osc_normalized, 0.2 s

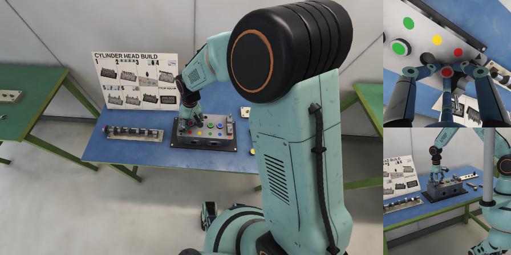R 412 246 110, -2 -1 -100, 0 100 -1, 28, tips 0 -23 146, 19 10 147, -19 11 146. Base. Camera 37 214 736, 49 3 -87, 7 -100 0

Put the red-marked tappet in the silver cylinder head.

[-0.053, -0.008, 0.086, 0.002, -0.002, -0.069, 0.43, 0.000, -0.025, 0.005, 0.024, 0.018, 0.001, -0.026, 0.020, 0.004, 0.000, 0.000, 0.000]
